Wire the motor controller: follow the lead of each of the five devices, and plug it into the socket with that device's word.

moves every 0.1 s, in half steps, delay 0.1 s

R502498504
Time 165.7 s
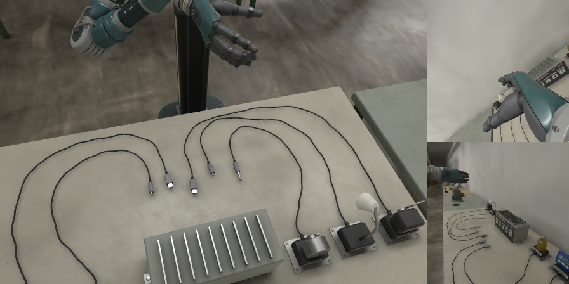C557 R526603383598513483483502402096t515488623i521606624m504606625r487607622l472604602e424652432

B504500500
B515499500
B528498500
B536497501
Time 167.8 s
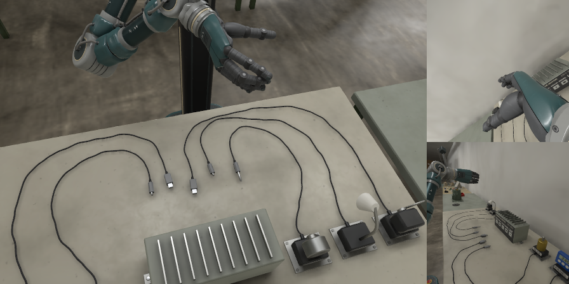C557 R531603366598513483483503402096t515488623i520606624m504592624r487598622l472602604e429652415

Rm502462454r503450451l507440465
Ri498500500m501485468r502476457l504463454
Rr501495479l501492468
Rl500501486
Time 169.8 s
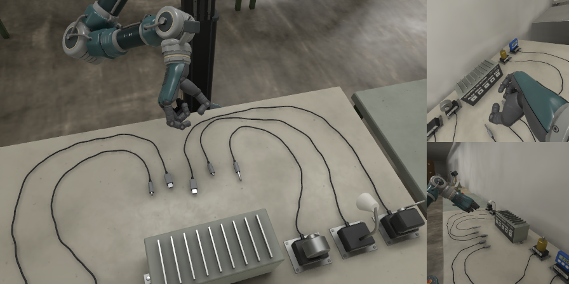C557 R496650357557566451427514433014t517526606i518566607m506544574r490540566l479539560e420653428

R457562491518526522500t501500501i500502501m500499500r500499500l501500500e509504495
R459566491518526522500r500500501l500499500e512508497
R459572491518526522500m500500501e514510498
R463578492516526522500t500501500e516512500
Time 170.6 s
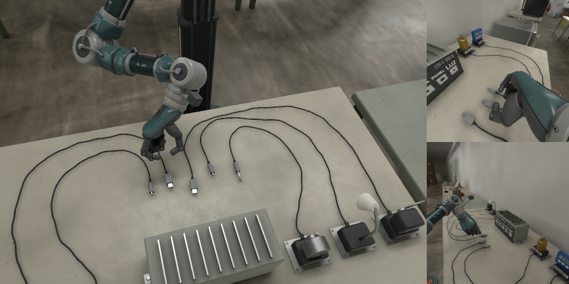C557 R478683353519588456407502464014t517526607i518568608m506544575r490541567l478539559e425658428

R494558501e504510515
R500530502e501504510
R502510504e500500504
R502500502
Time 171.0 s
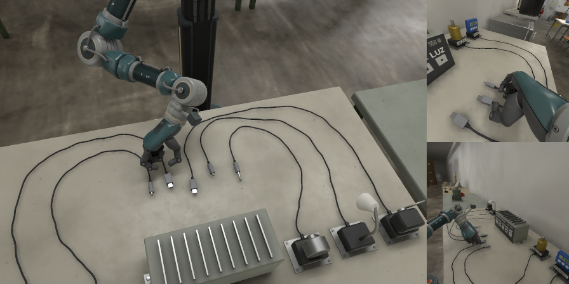C557 R477694353515589457406500467014t517526607i518568608m506544575r490541567l478539559e427660430

hold
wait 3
R502496504
hold
R502498504
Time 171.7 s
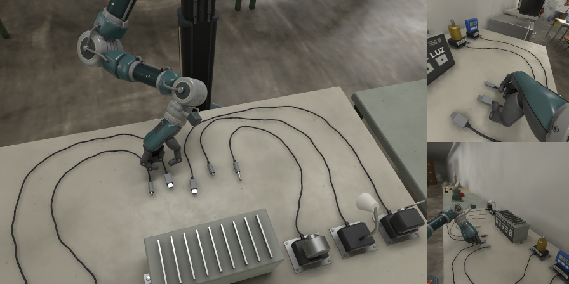C557 R477694353515589457406500467014t517526607i518568608m506544575r490541567l478539559e427660430

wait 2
R509516489
R516532480
R516540480
R509536489
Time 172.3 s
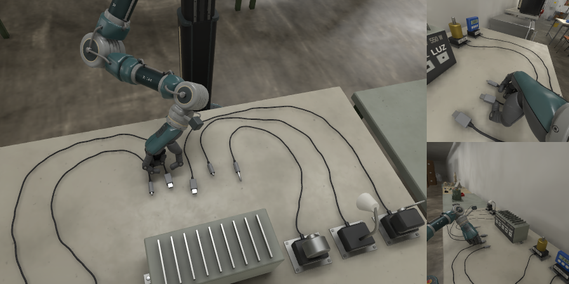C557 R479697351515589457406500467014t517526607i518568608m506544575r490541567l478539559e430661430

R502520496
hold
R502498502
hold
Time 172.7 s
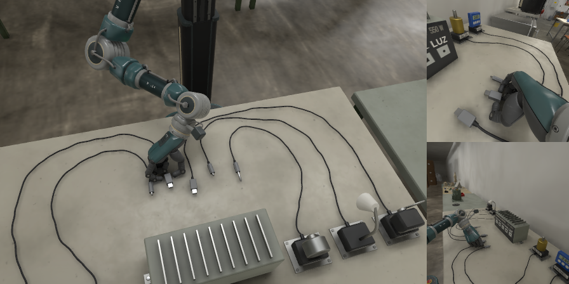C557 R480702349515589457406500467014t517526607i518568608m506544575r490541567l478539559e432663430

Rt500503500i500497500
Rt500505500i500495500
Ri500495500
Ri500495500
Rt500502500i501495500
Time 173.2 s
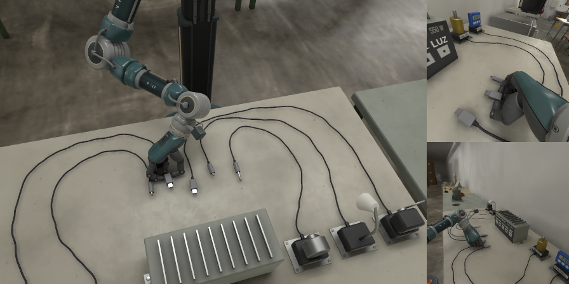C557 R480702349515589457406500467008t518531607i518563608m506544575r490541567l478539559e432663430

Rt500501500i500499500
Rt500501498i500497498m500500499r500500499
Rt500505496i501493496m500500497r500500497l501501498
R502496500t501508495i502490494l501501497
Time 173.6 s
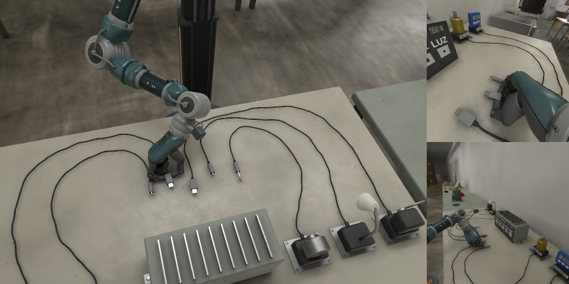C557 R480702349515589457406500467006t517531606i518561608m506544574r490541566l478539559e432663430

R505478494i502492496m500500497r500500497
R508458485t501509496i502489495m500500497r500500497l501500498e505490476
R519446460500504500500m500500497r500500497l500500498e525490455
R527448435500508500500m500500497r500500497l500500498e549492439
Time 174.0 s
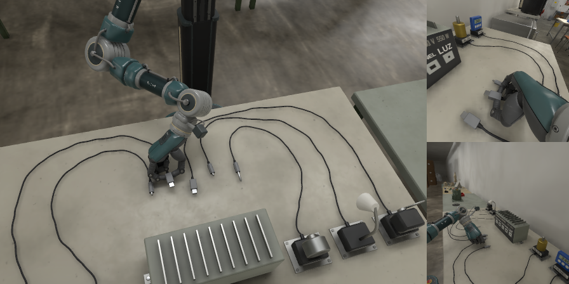C557 R481696346515589457406500467005t518532606i518561608m506544570r490541562l479540556e432662428

R536464415502510500500e568492433
R534482409500510500500m500500497r500500497l500501498e574488436
R529496417500508500500e564484447
R524502430m500500497r500501497l500501498
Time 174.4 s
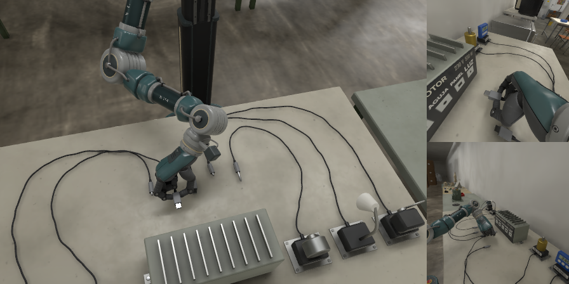C557 R488691325511589457403500474005t518532606i518561608m506544566r490540558l479540553e449659411

R518504448
R512504463m500501498l500501499
R506502481m500501498r499501499l500501499
hold
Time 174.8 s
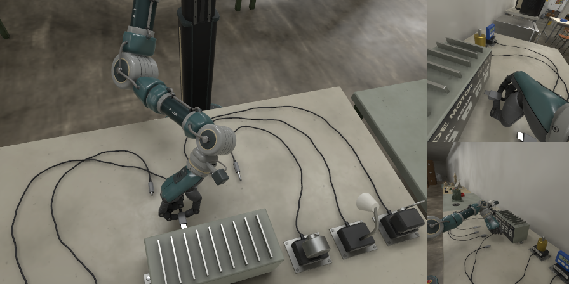C557 R491692316511589457403500475006t518532606i518561608m506545563r490541557l478542551e456657406

hold
hold
hold
R501500494498498504500
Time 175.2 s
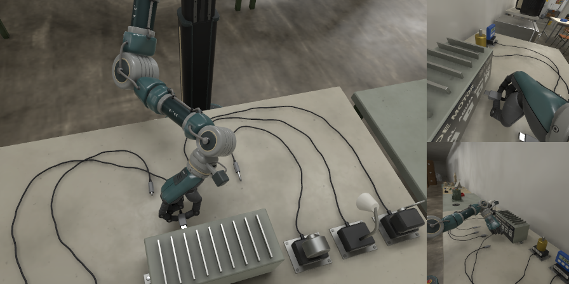C557 R491691316511589456403500475006t518532606i518561608m506545563r490542556l478542551e456657406

R502500486495496508500
R504498486
R503500492
R502498496
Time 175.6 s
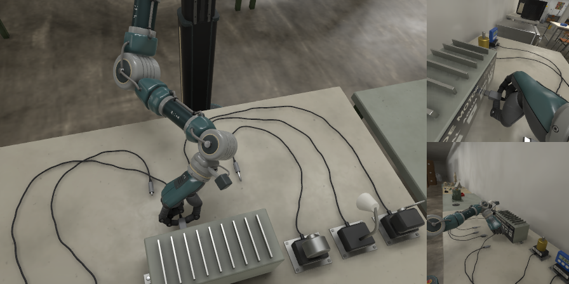C557 R491692313509589455404496473006t518532606i518561608m506545563r490542556l478542551e457656405

R502498496
R503498494
R503498492
hold
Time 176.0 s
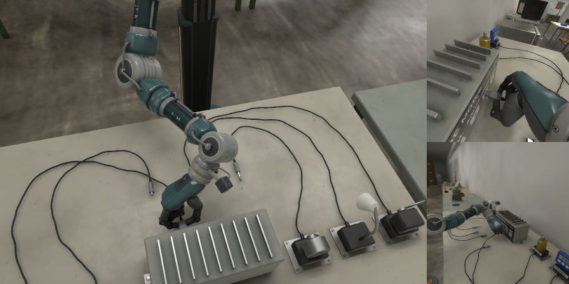C557 R491692312509589455404496473006t518532606i518561608m506545563r490542556l478542551e458656404

hold
hold
hold
hold
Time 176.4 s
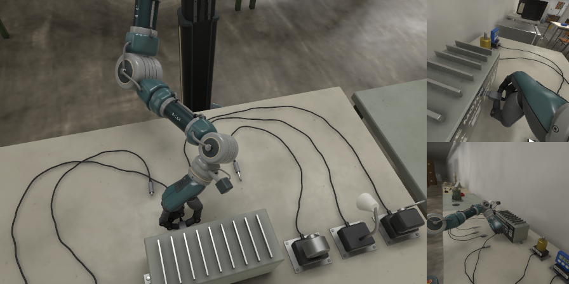C557 R492692311509589455404496473006t518532606i518561608m506545563r490542556l478542551e458655404

hold
R502498502
Rt501513494i503485491m500500501r500501500
R504498502t502522487i505477484r500501501l501500501
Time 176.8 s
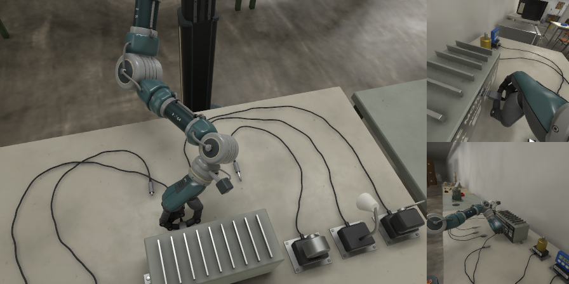C557 R492692311509589455404496473006t518532606i518561608m506545563r490542556l478542551e458655404

R506498501496500500500t504527482i506473478r500501500
R508498497482502496500
R507498493469504492500t504529481i506472478m500500499l500500499
R506496487463504490500
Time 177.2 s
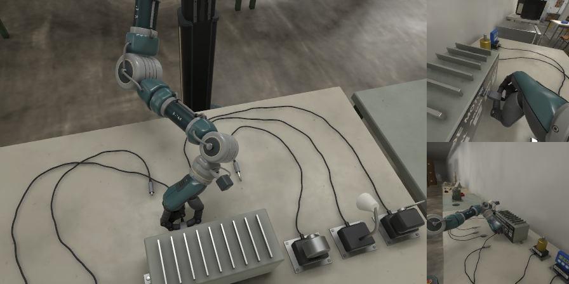C557 R492692311510585448403496475005t518532607i518561608m506545564r490543557l478542552e458656405

R506494483463504490500e491508511
R506494483463504492500
R506494483466504494500t505529479r500500499
R508494483480502496500
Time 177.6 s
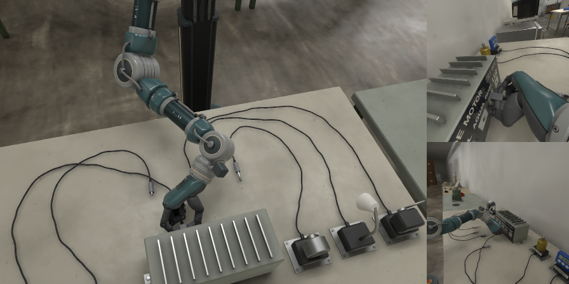C557 R493691308513568427402496479005t515533607i518561609m506545563r490543556l478542551e456659409

R509494477492502497500
R509494473
R509494471
hold
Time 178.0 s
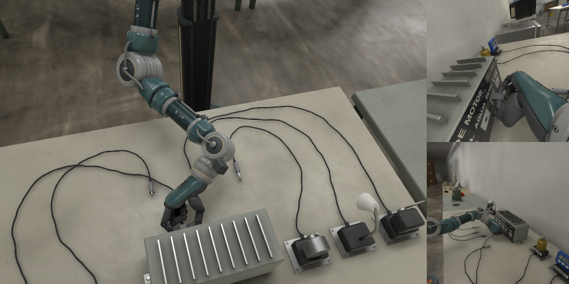C557 R493691307513564424402497481005t513534605i518563609m506545562r490543556l478542551e458660410

R507494473t508527482
hold
hold
R501496490508492503500t509525484i507471479
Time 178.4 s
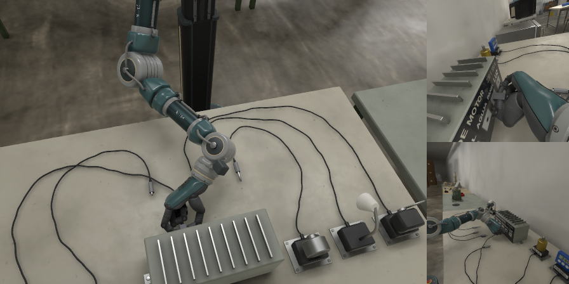C557 R494690306513564424402497481004t512534605i518563609m506545562r490543556l478542551e458660409

R498498502517486506500t508521488i506473483r500501499
R497498506521490506500t507518490i505477486m500501499l500501499
R499498506519496506500t506514493i504481490m500501498
R501498506517498506500t505510495i503486493
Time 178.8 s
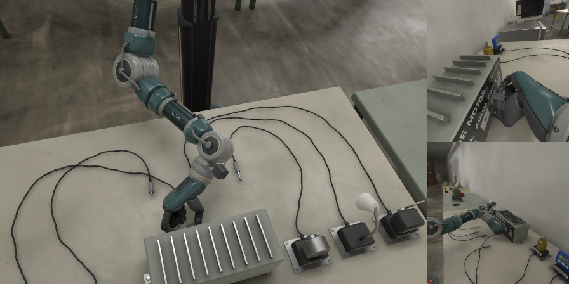C557 R493691307515574434403496474006t515533606i518561609m506546561r490544555l478543550e456658408

R501498508516498504500t503507496i502489494m500499500
Rt503506497i502491495l500499501
Ri500492496m500500501r500500501
Rt501505497m500500501
